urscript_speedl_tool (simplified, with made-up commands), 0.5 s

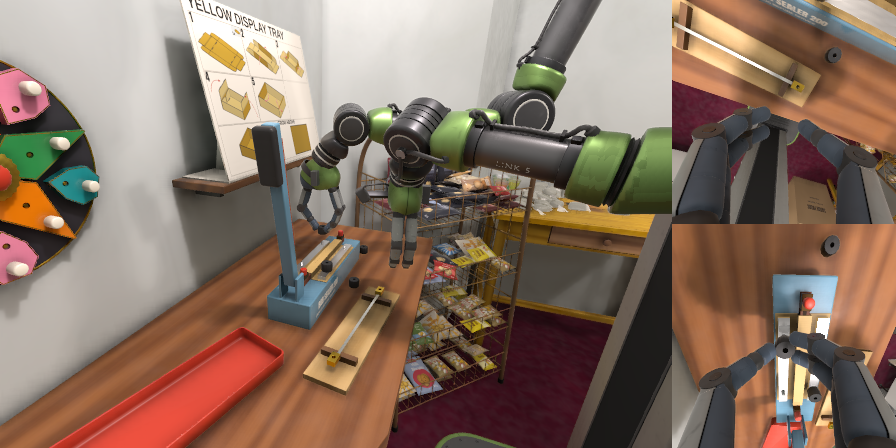R -26 272 722, 5 100 -2, 97 -5 -25, 14, tips 0 -16 144, 12 14 146, -12 15 146. L 122 264 553, 0 100 0, 9 0 100, 30, tips 0 24 145, 12 -23 146, -12 -23 146. Base. Camera 382, 1 35 94, 100 -2 0

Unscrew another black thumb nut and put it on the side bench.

right: speedl(in_tool([0.148, -0.011, 0.006, 0.00, 0.01, 0.22]), a=5)
right: rq_move(255)
right: set_thumb([0.000, 0.000, 0.000])
right: set_index([0.000, 0.000, 0.000])
right: set_middle([0.000, 0.000, 0.000])
left: speedl(in_tool([0.000, 0.001, 0.000, 0.00, 0.00, 0.00]), a=5)
left: rq_move(195)
left: set_thumb([0.000, 0.000, 0.000])
left: set_index([0.000, 0.000, 0.000])
left: set_middle([0.000, 0.000, 0.000])
set_base([0.000, 0.000, 0.000])
